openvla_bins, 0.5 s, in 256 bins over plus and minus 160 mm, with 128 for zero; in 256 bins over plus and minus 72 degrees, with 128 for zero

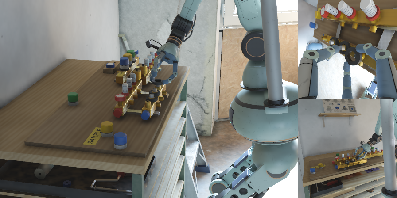R 34 -82 1813, -40 86 -33, 36 48 80, 44, tips 0 -28 147, 27 14 147, -27 14 147. Base. Camera 700, 0 -93 -37

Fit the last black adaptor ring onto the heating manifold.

128 128 133 128 128 128 51 128 128 128 126 128 127 130 128 127 128 128 128
